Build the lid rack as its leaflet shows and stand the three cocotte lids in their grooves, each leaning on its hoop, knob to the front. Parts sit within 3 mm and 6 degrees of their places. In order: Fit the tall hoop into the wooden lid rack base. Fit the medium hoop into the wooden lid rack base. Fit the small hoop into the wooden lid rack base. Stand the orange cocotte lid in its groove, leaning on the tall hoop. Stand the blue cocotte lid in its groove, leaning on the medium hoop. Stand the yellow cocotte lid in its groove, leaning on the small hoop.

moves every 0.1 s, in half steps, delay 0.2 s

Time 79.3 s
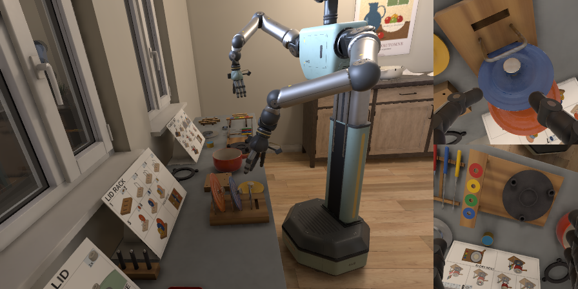C522 R523574652500600500525500403126t500425645i523574647m500574647r477574647e571468699 L520621477458589484459466415049t500534645i523397629m500468647r477397629e613532453

L508502533474526493500
L506504534474526493500
L506506534476526493500
L506508534476526493500
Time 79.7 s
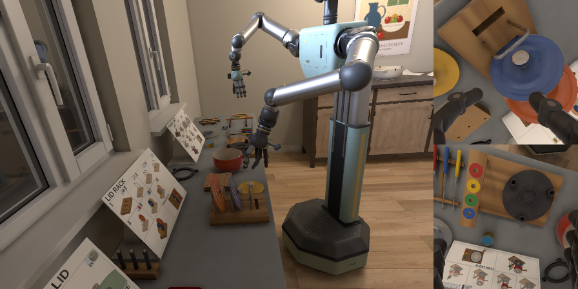C522 R523574652500600500525500403126t500425645i523574647m500574647r477574647e571468699 L521621484458588476441454433049t500534645i523397629m500468647r477397629e607533456

L504510532476526491500
L504512530476524491500
L504514530474524491500e454502537
L504516532475526489500e454504541
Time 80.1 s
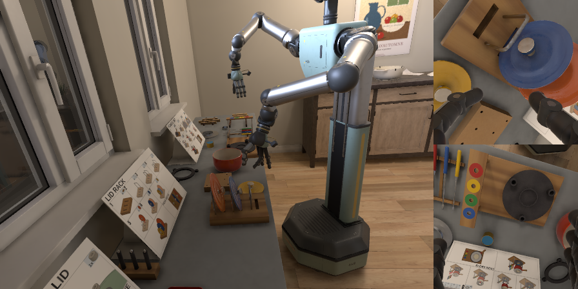C522 R523574652500600500525500403126t500425645i523574647m500574647r477574647e571467699 L522623491458585469427448456049t500534645i523397629m500468647r477397629e600534461

L502516530477524489500
L502518528477524487500
L503520526475524487500
L503522524475524487500
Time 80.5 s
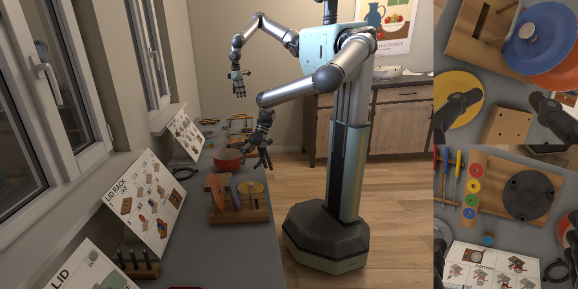C522 R523574652500600500525500403126t500425645i523574647m500574647r477574647e571468699 L522627498458582462417448481049t500534645i523397629m500468647r477397629e591535469

L505524522477522487500
L503526522477522487500
L503526522477522485500
L503526520477522485500
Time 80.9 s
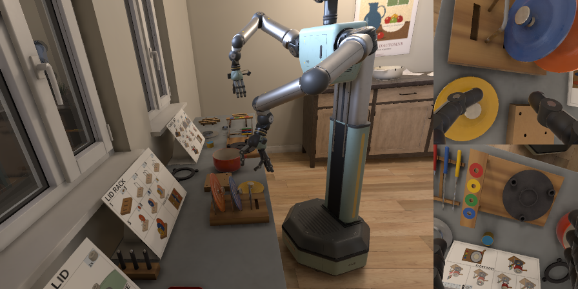C522 R523574652500600500525500403126t500425645i523574647m500574647r477574647e571468699 L522632503459579454410456506049t500534645i523397629m500468647r477397629e584538479

L503526518477522485500
L503528518477522483500
L501528516477522483500
L503530514477522483500
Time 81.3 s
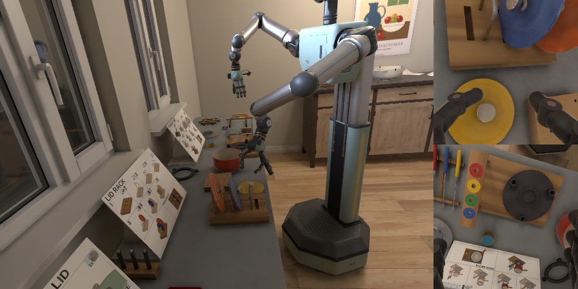C522 R523574652500600500525500403126t500425645i523574647m500574647r477574647e571468699 L522638508459575448409470529049t500534645i523397629m500468647r477397629e578542490

L503532510477520481500
L504536506477520481500
L502528502483514485500
L502514500492506494500
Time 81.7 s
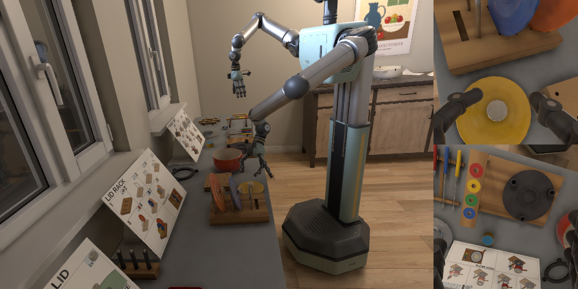C522 R523574652500600500525500403126t500425645i523574647m500574647r477574647e571468699 L522645511461571441412490547049t500534645i523397629m500468647r477397629e575546502

hold
L504498498
hold
L504504500
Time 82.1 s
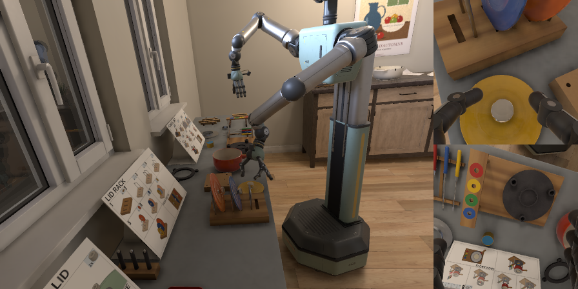C522 R523574652500600499525500403126t500425645i523574647m500574647r477574647e571468699 L522649511461568438415500553049t500534645i523397629m500468647r477397629e574549507

L504514500
L508528502
L510540503
L508540502
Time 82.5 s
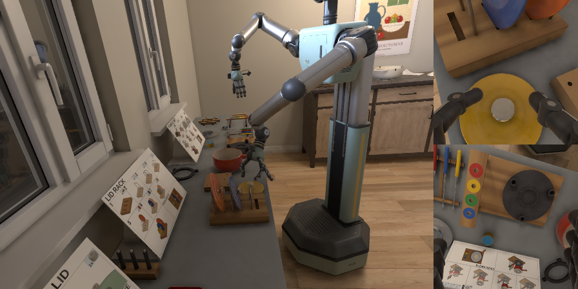C522 R523574652500600500525500403126t500425645i523574647m500574647r477574647e571468699 L522650511461568438415500553049t500534645i523397629m500468647r477397629e574549507

L504532500
L502528500
L504526500
L504518498
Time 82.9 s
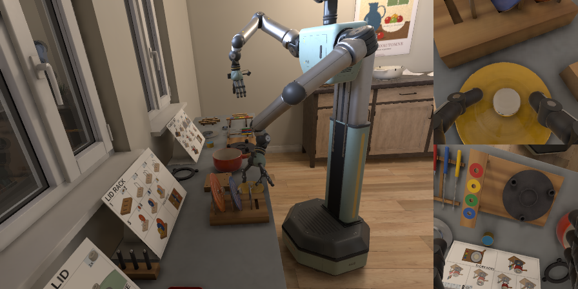C522 R523574652500600500525500403126t500425645i523574647m500574647r477574647e571468699 L523659512461568438415500553049t500534645i523397629m500468647r477397629e576554511

L502506498
hold
hold
hold
